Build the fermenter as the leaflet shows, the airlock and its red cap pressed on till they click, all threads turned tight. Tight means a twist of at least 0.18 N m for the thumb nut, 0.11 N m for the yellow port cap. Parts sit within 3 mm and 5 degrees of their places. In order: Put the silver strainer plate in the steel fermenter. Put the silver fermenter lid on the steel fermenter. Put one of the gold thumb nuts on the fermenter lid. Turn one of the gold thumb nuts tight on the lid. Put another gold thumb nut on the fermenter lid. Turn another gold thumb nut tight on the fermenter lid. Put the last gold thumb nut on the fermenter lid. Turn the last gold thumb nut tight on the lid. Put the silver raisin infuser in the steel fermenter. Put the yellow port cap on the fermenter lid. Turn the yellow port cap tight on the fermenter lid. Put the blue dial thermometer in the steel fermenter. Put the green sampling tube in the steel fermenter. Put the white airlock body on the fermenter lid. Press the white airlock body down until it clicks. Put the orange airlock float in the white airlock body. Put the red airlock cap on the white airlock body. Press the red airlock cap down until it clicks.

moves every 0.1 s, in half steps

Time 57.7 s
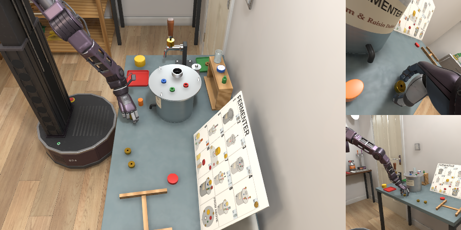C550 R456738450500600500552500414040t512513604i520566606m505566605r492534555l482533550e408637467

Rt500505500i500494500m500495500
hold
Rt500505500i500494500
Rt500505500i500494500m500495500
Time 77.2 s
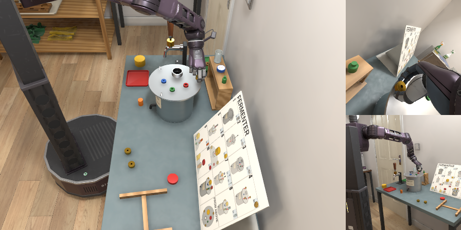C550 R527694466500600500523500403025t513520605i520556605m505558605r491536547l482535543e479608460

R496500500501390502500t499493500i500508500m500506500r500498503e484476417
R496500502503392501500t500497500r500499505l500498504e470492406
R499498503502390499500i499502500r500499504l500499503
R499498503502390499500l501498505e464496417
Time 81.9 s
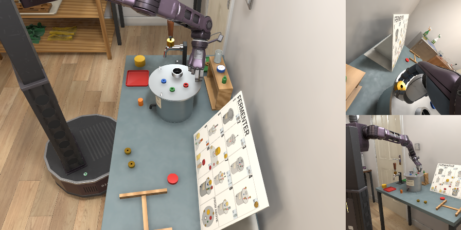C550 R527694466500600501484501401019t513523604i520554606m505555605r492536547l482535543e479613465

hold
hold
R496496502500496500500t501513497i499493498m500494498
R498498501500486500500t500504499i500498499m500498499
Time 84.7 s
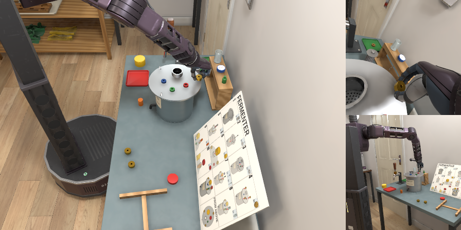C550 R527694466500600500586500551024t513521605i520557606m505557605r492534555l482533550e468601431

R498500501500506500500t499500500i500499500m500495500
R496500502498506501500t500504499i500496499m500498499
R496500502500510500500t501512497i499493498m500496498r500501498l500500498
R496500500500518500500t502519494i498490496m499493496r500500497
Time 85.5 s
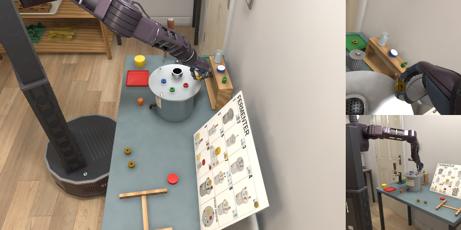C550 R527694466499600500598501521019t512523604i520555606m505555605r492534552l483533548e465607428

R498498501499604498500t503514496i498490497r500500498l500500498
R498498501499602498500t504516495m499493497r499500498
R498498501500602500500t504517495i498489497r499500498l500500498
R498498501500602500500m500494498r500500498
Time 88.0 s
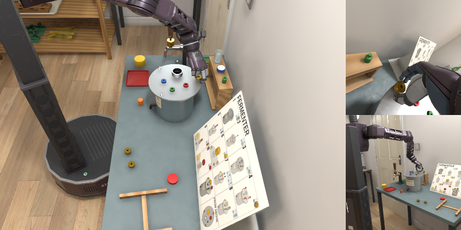C550 R527694466499600500556500417034t512515604i520562606m505562605r492535550l482534545e478605452

R496498502502392499500l500499503e467498409
R498498501502390499500t500501500r500500502l500500503
R498498501502390499500l500500502e460498422
R499498503502392499500r500500502
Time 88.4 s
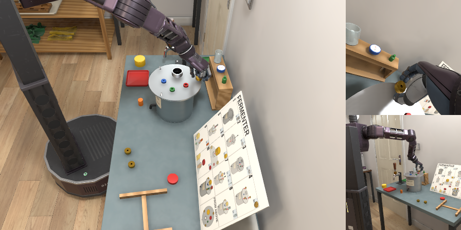C550 R527694466499600500597501478034t512516604i520563606m505563605r492534553l482533549e471604436

R498498501502394499500e465502446
R498498501500408500500r500500502l500500501
R499498498500426500500
R499500503502438499500e508486507
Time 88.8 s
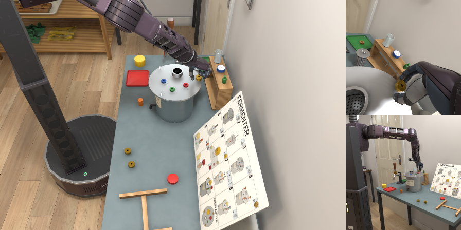C550 R526694466499600499593501536034t512516604i520563606m505563605r492534555l482533550e467603429

R501498502502450499500r500499501
R503496501501472497500
hold
R497500499
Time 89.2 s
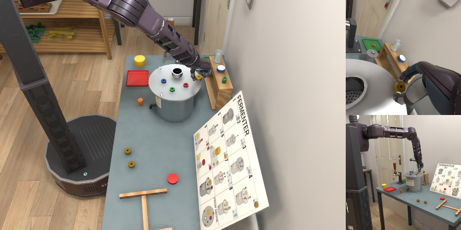C550 R527694466500600500586500552034t512516604i520563606m505563605r492533555l482533550e469600432

hold
Rt500504500i500494499m500496500
Rt500505500
R496500502500502500500i500494500m500496500
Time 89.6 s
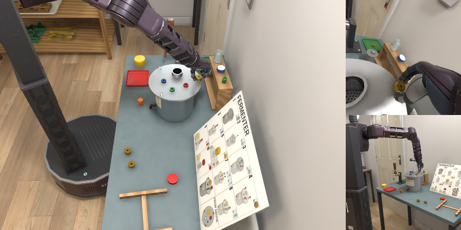C550 R527694466500600500586500551026t513520604i520558605m505559605r492533555l482533550e469600432

Rt500504500i500496500m500496500
R498500501500504500500t500504500i500496500m500496500
Rt500504500m500496500
R498498501500504500500t500499500i500501500m500496500e495508494
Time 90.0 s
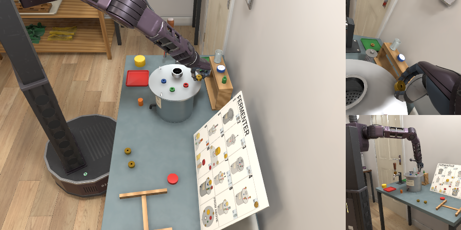C550 R527694466500600500587500550022t512521605i520556605m505556605r492533555l482533550e468601431

R497498504500506500500i500501500m500496500
R496500502500510500500t500504499i500498500m500499500
R496500502498518501500t501512498i500495499m500497499r500501499l501500499
R496500502498528501500t502513497i499494499m500497498r500500497l501500498
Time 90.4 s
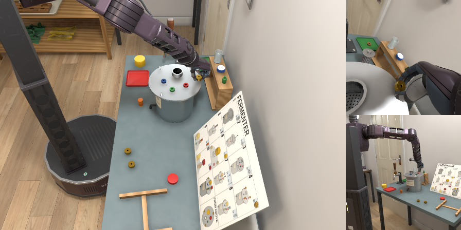C550 R527694466499600500591501541020t511522604i520555605m505555605r492534555l482533549e466603429

R496500502500554500500t502513497m500495498
R498498501499580498500t503514496i499493498m500494497l500500498
R500498500499598498500t503515496i499492498m500493497r500500498l500500498
R501498502499602498500t503516495i499490497m500492497r500500498
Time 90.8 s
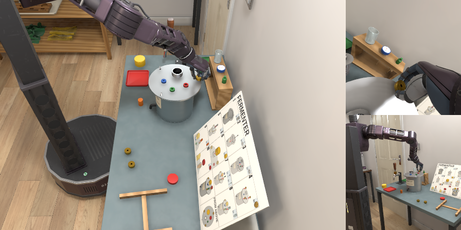C550 R527694466499600500599500489019t512523604i520555605m505554605r492533552l482533547e465608429

R501498502499604498500t503517495r500500498l500500498e529518550
R500498500500604500500r500500498
R500498500500604500500t503518494r500500498l500501498
R498498501500604500500e534514575
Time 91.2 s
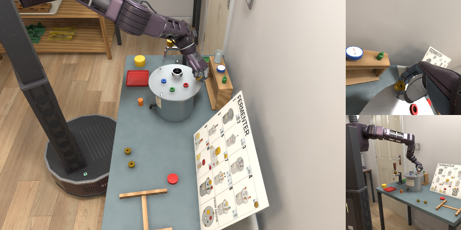C550 R527694466500600501568501427018t512523604i520554605m505554605r492533550l482534545e471612439

R498498501498602501500t504518494r500501498l500501498e534502584
R498498501498602501500e534494592
R497498499498602501500e530498599
R499498498498600501500e522500605
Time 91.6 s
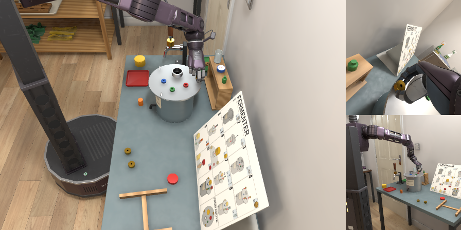C550 R526694466499600501514501401018t513523604i520554605m505553605r492534548l482534543e477612457

R500496500499566498500r499501499l500501499
R500496500499530498500
hold
hold
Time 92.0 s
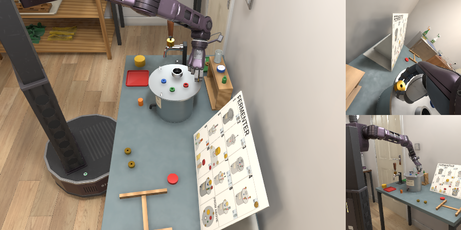C550 R526694466500600500483500401019t512523604i520554605m505554605r491535547l482535542e479613466

hold
R499498498500494500500t502510498i499495499m500496499r500501500
R499498498500484500500t500501500i500499500m500499500r500501500
R499498498500450500500t500498500i500502500m500502500r500499500e505470469
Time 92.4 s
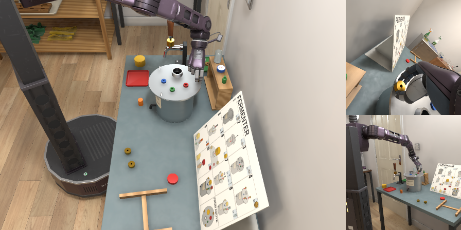C550 R527694466500600500487500401020t512522605i520555605m505554605r491536547l482535542e479613465

R499498498500416500500t500496500i500504500m500504500r500499500
R497498499500394500500t500494500i500508500m500508500r500500501l500500501
R496500502501392502500t500494500m500508500r500499503l500499503e479476412
R496500502503390501500t500496500m500505500l501498505e473492408
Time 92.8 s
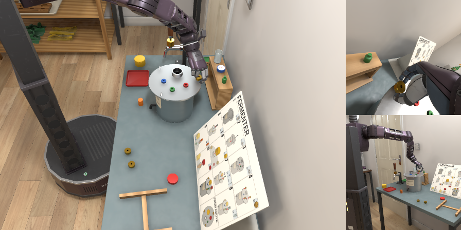C550 R527694466499600500556500417034t512515605i520562606m505562605r492534549l481535544e478605453

R496498502502390499500t501500500r500499506l500499503e466498408
R497498504502390499500l501499504
R497498504500390500500l500499503e461500424
R499498503502392499500r500500502
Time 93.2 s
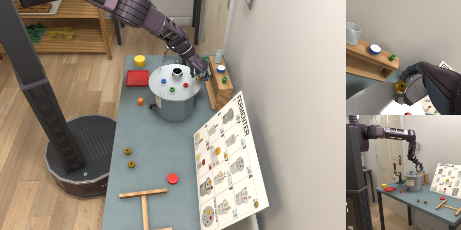C550 R527694466499600499597501477034t513516605i520563606m505563605r492534554l482533549e471604436

R498498501502394499500r500500502e464502444
R499498498502410499500l500500501
R499498498502426499500
R499498503502436499500e508484507
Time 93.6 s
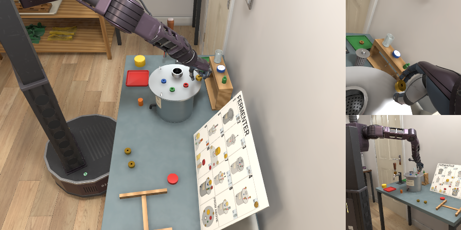C550 R526694466499600500593501536034t513516605i520563606m505563605r492534556l482533550e467603429

R500498504499450498500
R503496501499472498500
hold
hold
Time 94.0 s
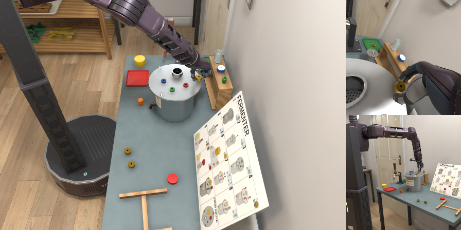C550 R527694466500600500586500552034t513516605i520563606m505563605r492534556l482533550e469600432

hold
Rt500505500i500494500m500495500
R497500504502502499500
Rt500505500i500494500m500495500
R496500502500504500500t500505500i499494500m500495500
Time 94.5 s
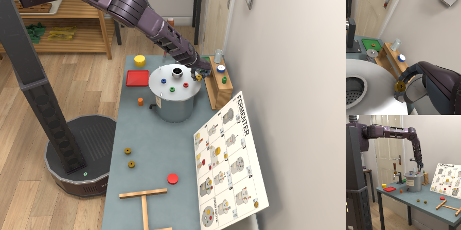C550 R527694466500600500586500551025t513520605i520557606m505558605r492534556l482533550e469601432

R498498501t500499500i500494500m500495500
R498498501500506500500t500499500i500494500m500495500
R498498501500508500500t500502499i500498499m500499499
R496500500500510500500t501511498i499496499m500498499r500500499l501500499
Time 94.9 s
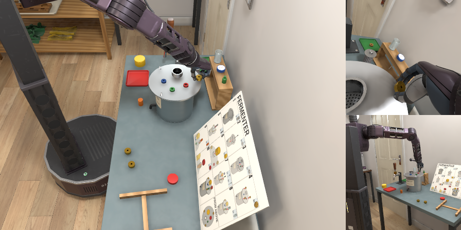C550 R527694466500600500588500547022t512519605i521554606m505555605r492534556l482533550e468602431

R496500500500518500500t502518496i498494498m500495498r500500497l501500498
R496500500500530500500t502521494i498491497m500492497
R498500501498556501500l501500498
R498498501497582499500i498489496m499490496r500500498l500500498
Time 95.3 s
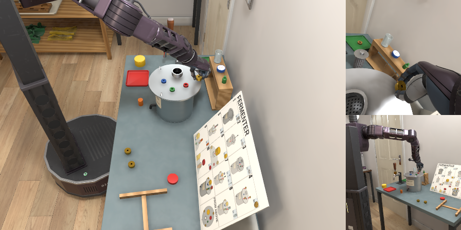C550 R527694466499600500598501521019t512523604i520554606m506555605r492534553l483533548e465605428

R500498500499600498500r500500498
R500498500499604498500r500500498l500500498
R499498498499604498500r500500498
R497498499500602500500
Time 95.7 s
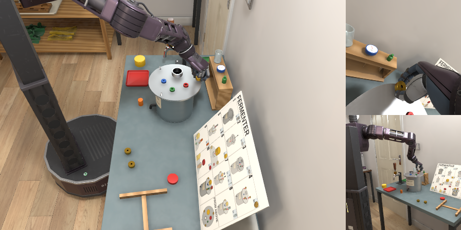C550 R527694466500600500589500453019t512523604i520553605m505554605r492533551l482533546e468611434

R497498499500602500500i499490497r500500498l500501498
R496498500498604501500e532512575
R495498498498602501500e538500586
R496498500498602501500r500501499l500501499e534492592
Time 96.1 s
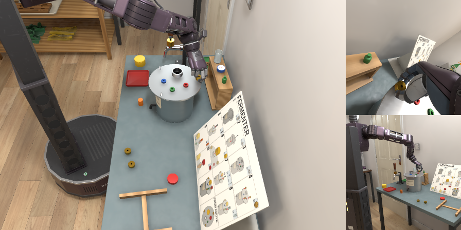C550 R527694466500600501538501407018t513523604i521553605m505554605r492533549l482534544e474613448

R495498498498602501500e531496601
R495498498498596501500e520498601
R497496499499564498500
R498496501499528498500m500492497r500501499
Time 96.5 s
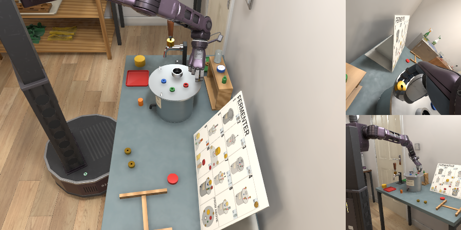C550 R527694466500600500485500401018t512522604i520553605m505554605r492534548l482535543e479613465

hold
hold
hold
R496498500500496500500t501510498i499495499m500496499
R496498500500486500500t500499500i500499500m500499500
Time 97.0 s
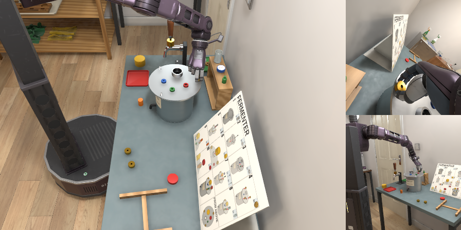C550 R527694466500600500484500401019t512522604i521553605m505554605r492535548l482535543e479613466

R497498499500452500500t500498500i500502500m500502500
R497498499500416500500t500496500i500504500m500504500e501456444
R496498500500396500500t500494500i500510500m500508500r500500501l500500501
R494500501501392502500t500494500r500498503l500499503e485476418
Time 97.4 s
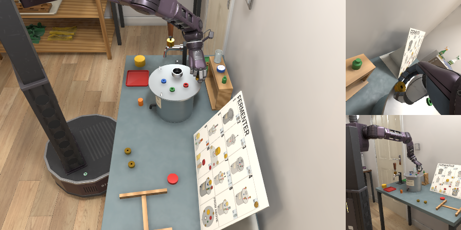C550 R527694466500600499532499405027t513518605i521557606m505558605r492535548l482535543e479606457

R496500502501392502500t500497500i499505500r500499505e471492408
R499498503502392499500t500500499r500499503l500499505e467500409
R499498503502390499500t500502500r500500502
R497498504502390499500r500500502l501499503e460498422
